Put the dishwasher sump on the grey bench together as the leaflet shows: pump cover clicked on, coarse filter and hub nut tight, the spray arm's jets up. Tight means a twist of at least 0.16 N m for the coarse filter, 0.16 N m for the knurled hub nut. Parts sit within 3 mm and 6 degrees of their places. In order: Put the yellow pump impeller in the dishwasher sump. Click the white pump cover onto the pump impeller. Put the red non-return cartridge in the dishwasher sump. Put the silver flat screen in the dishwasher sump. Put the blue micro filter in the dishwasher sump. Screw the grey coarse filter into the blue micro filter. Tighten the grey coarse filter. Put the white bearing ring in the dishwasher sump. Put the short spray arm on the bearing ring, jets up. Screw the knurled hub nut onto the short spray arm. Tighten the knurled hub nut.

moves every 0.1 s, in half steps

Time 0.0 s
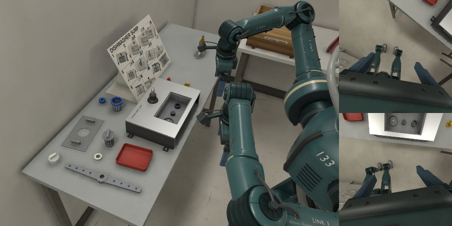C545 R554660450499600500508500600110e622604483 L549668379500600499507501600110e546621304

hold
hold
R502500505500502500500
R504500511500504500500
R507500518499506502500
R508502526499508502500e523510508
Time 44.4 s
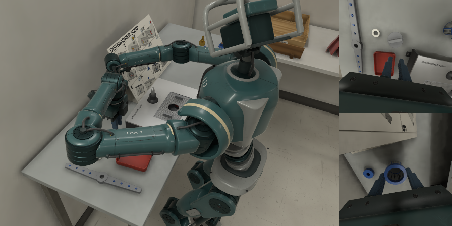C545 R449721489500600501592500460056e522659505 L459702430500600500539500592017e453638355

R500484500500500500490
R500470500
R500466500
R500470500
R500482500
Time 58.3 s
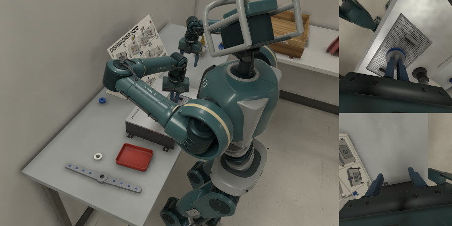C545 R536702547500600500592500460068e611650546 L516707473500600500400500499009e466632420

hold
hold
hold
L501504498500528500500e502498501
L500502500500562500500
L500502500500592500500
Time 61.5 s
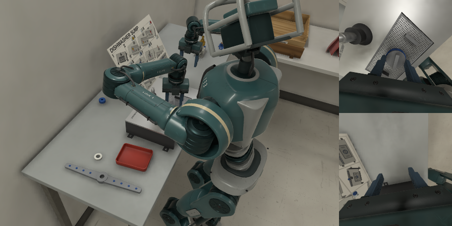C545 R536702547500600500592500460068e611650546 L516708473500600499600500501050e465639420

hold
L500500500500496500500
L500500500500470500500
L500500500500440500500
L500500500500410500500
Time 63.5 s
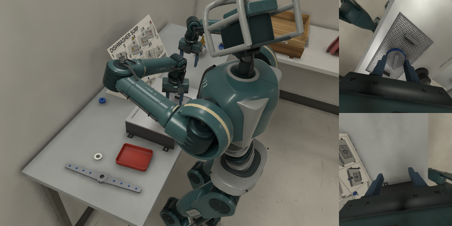C545 R536702547500600500592500460068e611650546 L516708473500600499400500500042e466632421

L500500500500498500460
L500500500500502500467
L500500500
hold
hold
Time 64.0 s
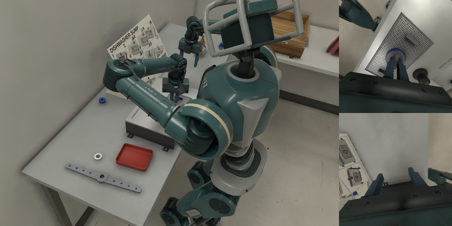C545 R536702547500600500592500460068e611650546 L516708473500600499400500499009e466633421

L500500500500504500500
L500500500500530500500
L500500500500560500500
L500500500500590500500
L500500500500610500500
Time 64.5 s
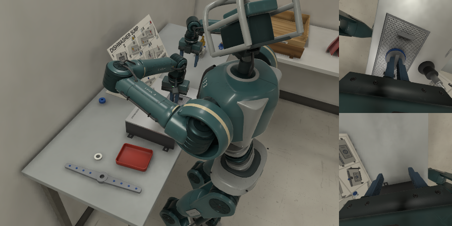C545 R536702547500600500592500460068e611650546 L516708473500600499404500528009e466634421

L500500500500620500500
L500500500500622500500
L500500500500622500500
L500500500500622500500
L500500500500622500500e500502500
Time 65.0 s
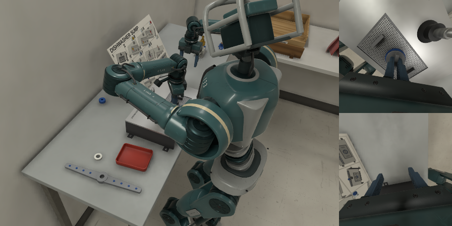C545 R536702547500600500592500460068e611650546 L516709473499600499478501598009e465637421

L500500500500622500500
L500500500500622500500
L500500500500622500500
L500500500500622500500
L500500500500618500500
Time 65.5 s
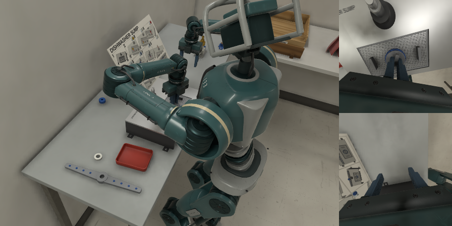C545 R536702547500600500592500460068e611650546 L516709473499600499583501555009e465639420

L500500500500602500500
L500500500500582500500
L500500500500548500500
L500500500500520500500
hold
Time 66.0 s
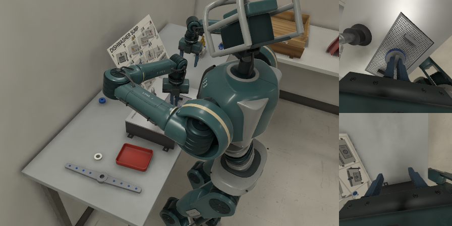C545 R536702547500600500592500460068e611650546 L516709473499600500600501500009e465640420

hold
L500500500500502500510
hold
hold
hold
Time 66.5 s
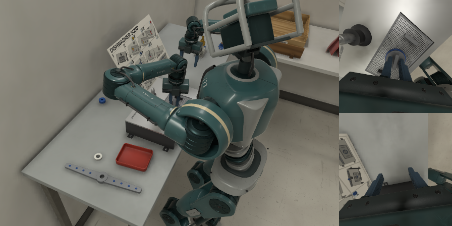C545 R536702547500600500592500460068e611650546 L516709473499600500600501499019e465640420

L498494499
L496468498
L489444491500498500531
L463448469500488500500e478466455
L434470447500476500500e460474421
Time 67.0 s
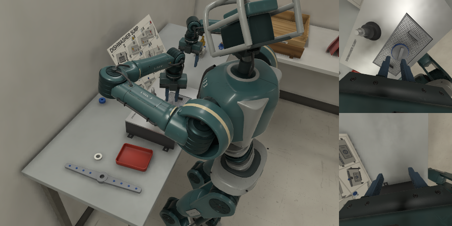C545 R536702547500600500592500460068e611650546 L513700471499600500600501502029e462635416

L409496428500468500500
L402514420498464499500
L398522418498464499500
L398524418500464500500
L396524418500464500500
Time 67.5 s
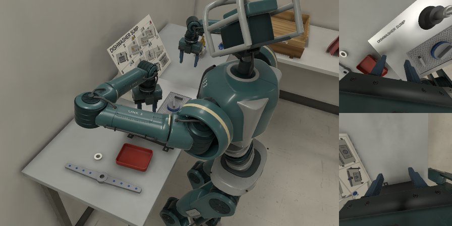C545 R536702547500600500592500460068e611650546 L484703448500600500593500536050e451637385

L396524418497464501500e496510380
L396524418497464501500e506508387
L398524418499464502500
L398524418500464500500
L397524420500464500500
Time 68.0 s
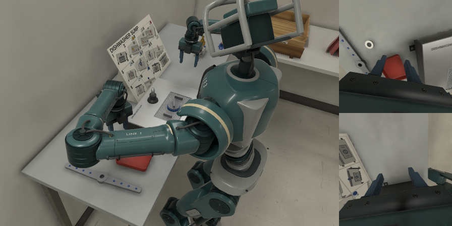C545 R536702547500600500592500460068e611650546 L457710427501600500577500564050e453641355

L404526425499466502500
L418528433499470502500
L440528452499478502500
L464530473500486500500
L481532488e501506498
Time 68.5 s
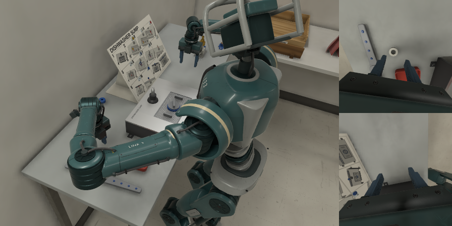C545 R536702547500600500592500460068e611650546 L441718414501600500562500579050e457645343

L490532493e499502502
L495532496
L498530499
L500520500
hold
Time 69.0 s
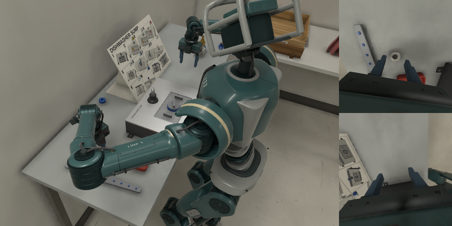C545 R536702547500600500592500460068e611650546 L440724413500600499562500579050e457647344

hold
hold
L498516499
L498532499
L500538500
L500530500
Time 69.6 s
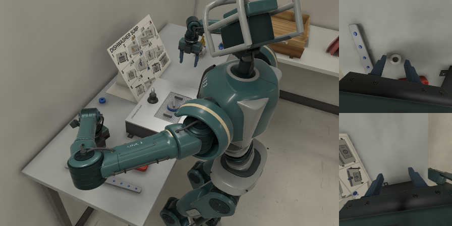C545 R536702547500600500592500460068e611650546 L440729413500600499562500579050e457649344

L501518498
hold
L500500500
L500500500500500500460
L500500500500500500460
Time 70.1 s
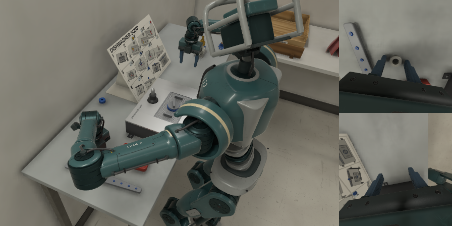C545 R536702547500600500592500460068e611650546 L440732413500600499562500579049e456650345

L500500500500500500460
L500500500500500500465
hold
hold
L500496500
L500484500
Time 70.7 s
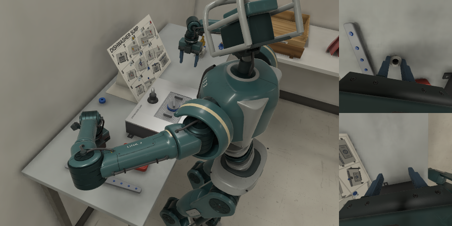C545 R536702547500600500592500460068e611650546 L440732413500600499562500579029e456650345

L500470500
L500466500
L500472500
L500484500
L499494502
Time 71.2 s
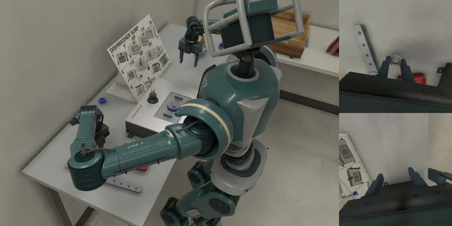C545 R536702547500600500592500460068e611650546 L440725413500600499562500579029e457647343

hold
L500500500
hold
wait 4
L513478515
L528456536
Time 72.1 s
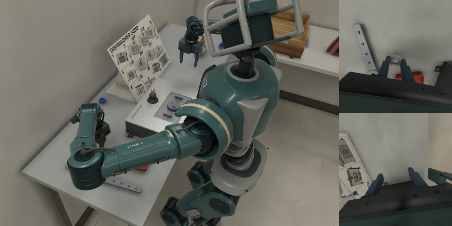C545 R536702547500600500592500460068e611650546 L441722415500600500562500579029e457647344

L549446567
L566450590e474472574
L575454603
L577452604
L579452604
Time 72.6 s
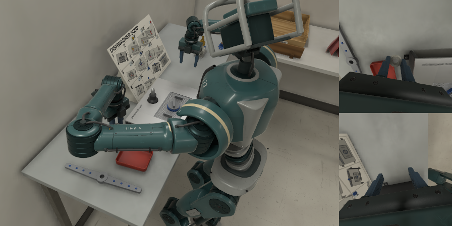C545 R536702547500600500592500460068e611650546 L459709439500600499562501579029e451641363

L577452604
L576452605500500500500
L576452605e513468619
L576452605
L575452603
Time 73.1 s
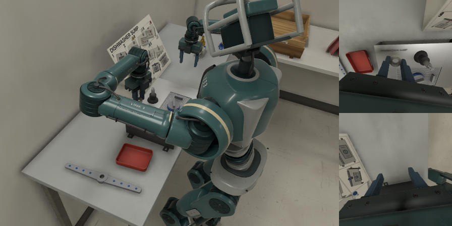C545 R536702547500600500592500460068e611650546 L479696467499600499562501579029e453634394

L571456597
L564462587
L546482564
L526502535
L509508515
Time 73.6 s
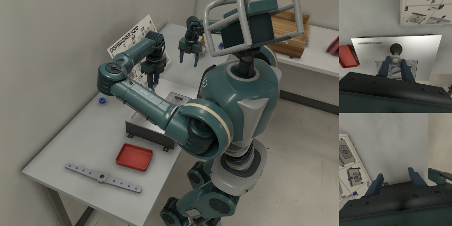C545 R536702547500600500592500460068e611650546 L492691483499600499562501579029e462631414

hold
hold
hold
L498514499
L498530499
L499534497
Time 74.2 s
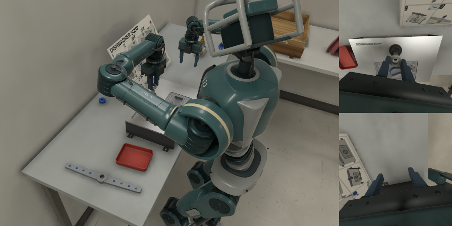C545 R536702547500600500592500460068e611650546 L492693483499600499562501579029e462633415

L501526498
L500514500
hold
hold
hold
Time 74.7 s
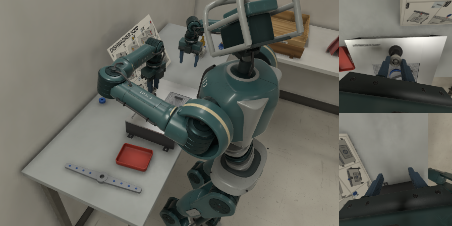C545 R536702547500600500592500460068e611650546 L492697483499600499562501579029e462635415

L500516500
L501532498
L501534498
L501524498
L501512498
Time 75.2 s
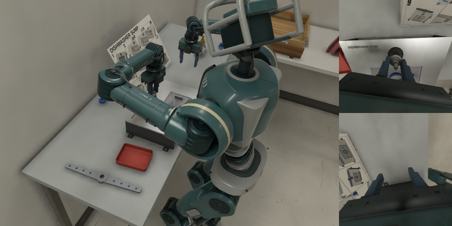C545 R536702547500600500592500460068e611650546 L492703483499600500562501579029e462638415

hold
hold
L501502498498500499512
hold
hold
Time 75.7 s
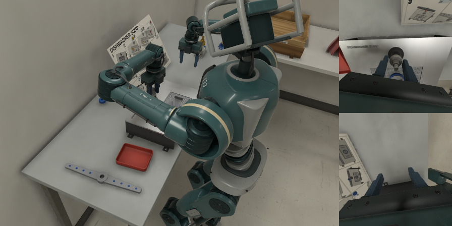C545 R536702547500600500592500460068e611650546 L492704483500600499562501579041e462638415

hold
L499484502
L500456500e502470495
L490432487502498501521
L473420466502496501500
